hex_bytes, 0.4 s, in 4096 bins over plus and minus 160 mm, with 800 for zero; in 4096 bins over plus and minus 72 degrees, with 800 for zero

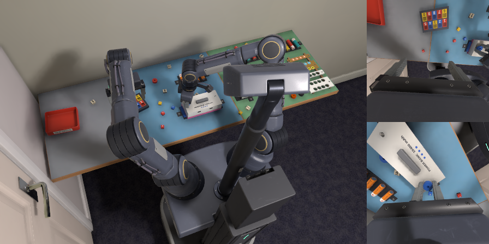R 62 1131 782, 0 100 0, -24 0 -97, 23. L -178 965 675, 0 100 0, 94 0 35, 110. Base. Camera 1202, 3 86 51, 100 -4 0

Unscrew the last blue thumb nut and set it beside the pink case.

8078067FE8017FE25BE7E800800800800800800000800800800
